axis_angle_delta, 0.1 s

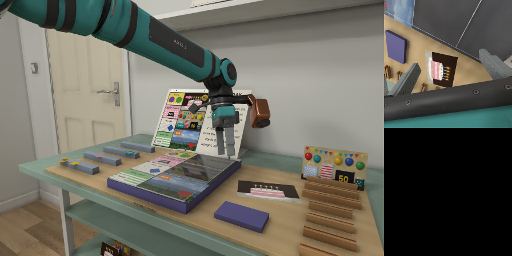R 632 -392 98, -24 -14 -96, 90 33 -27, 110. Camera -8 -464 288, 95 26 -19, 26 -97 0

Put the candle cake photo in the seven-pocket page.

position: -1.1 -3.4 0.2; rotation: 0.22 -0.63 -0.75 12.7
